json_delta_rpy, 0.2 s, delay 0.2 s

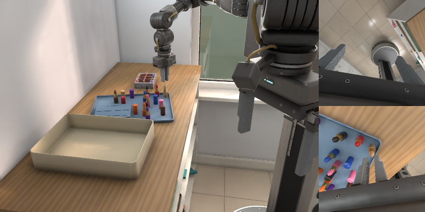R 268 -570 966, 0 0 -100, -97 -23 0, 13. L 562 394 1259, 0 0 -100, 0 -100 0, 110. Base. Camera 868 658 1519, -37 -81 -46, -90 43 -3

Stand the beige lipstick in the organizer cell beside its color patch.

{"right": {"position": {"x": 0.1, "y": -0.8, "z": -17.8}, "grip": 0.24}}
